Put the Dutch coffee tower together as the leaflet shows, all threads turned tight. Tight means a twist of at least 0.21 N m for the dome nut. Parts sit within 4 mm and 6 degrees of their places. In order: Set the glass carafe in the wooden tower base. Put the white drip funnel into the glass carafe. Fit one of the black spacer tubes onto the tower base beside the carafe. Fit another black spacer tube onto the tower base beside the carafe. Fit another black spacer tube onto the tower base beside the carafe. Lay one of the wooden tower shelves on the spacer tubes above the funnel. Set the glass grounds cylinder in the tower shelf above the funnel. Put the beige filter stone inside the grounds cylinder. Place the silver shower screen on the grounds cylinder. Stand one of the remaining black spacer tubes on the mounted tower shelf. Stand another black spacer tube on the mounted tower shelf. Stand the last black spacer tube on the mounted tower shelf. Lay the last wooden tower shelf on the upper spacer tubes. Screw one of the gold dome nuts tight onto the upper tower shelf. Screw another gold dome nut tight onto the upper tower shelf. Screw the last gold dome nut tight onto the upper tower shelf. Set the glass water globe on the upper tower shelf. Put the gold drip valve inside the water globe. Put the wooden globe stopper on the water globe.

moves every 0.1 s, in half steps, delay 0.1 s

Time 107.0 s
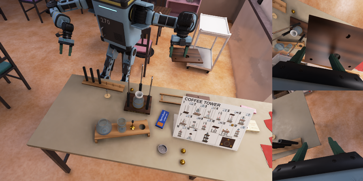C547 R361696518483582445404500528070e326641612 L570645451499598479600500497075e594627526

B515463479
B515464479
B515465480
B514465481
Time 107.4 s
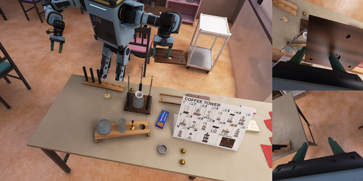C547 R339696528480582446406500534070e311641624 L543645447498598479600500490075e572627521

B513467482
B513470483
B512473485
B510477487
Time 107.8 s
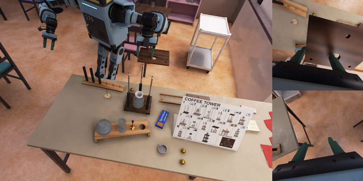C547 R319696538477582447408500539070e297641635 L519645446497598479599500485075e552627518

B508481489
B506485491
B504489494
B503494497
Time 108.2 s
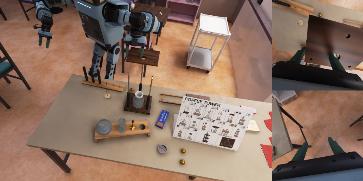C547 R308696544475582448410500543070e289641642 L504645445496598479598500481075e540627516

hold
hold
hold
hold
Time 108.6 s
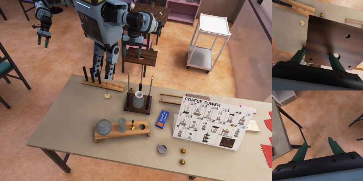C547 R306696545475582448410500543070e288641643 L502645445496598479598500481075e538627516

hold
hold
hold
hold
